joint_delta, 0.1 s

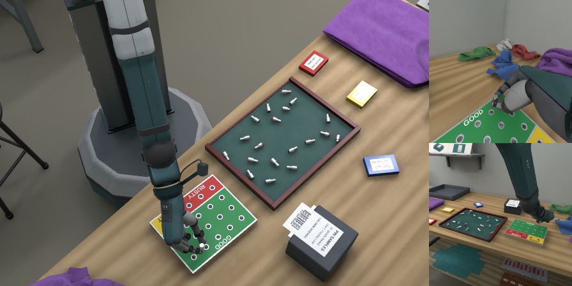R joints 6 84 68 -22 50, 771 -37 66, 40 42 -81, 73 -69 1, 2, tips 14 33 124, 16 54 126, 6 46 63. Torso joints 840. Camera 1164 -145 1133, -50 19 -84, 38 93 -1

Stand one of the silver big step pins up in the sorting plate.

R518525466508499498t502511497i502490497m500499500
